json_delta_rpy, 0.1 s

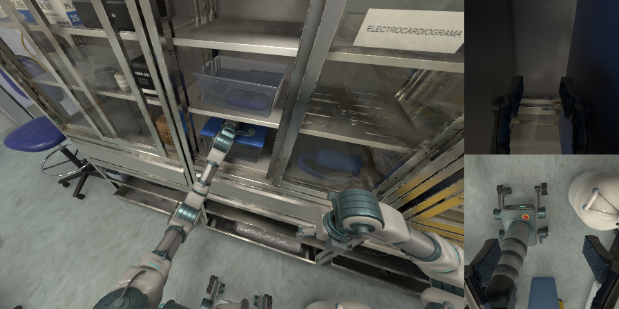R 335 -180 1038, 0 1 -100, 0 -100 -1, 96. L 803 176 1120, 100 -6 1, 1 0 -100, 46. Base. Head 16 47. Camera 124 19 1576, 66 19 -73, 27 -96 0

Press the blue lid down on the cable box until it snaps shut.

{"left": {"grip": 0.52}}
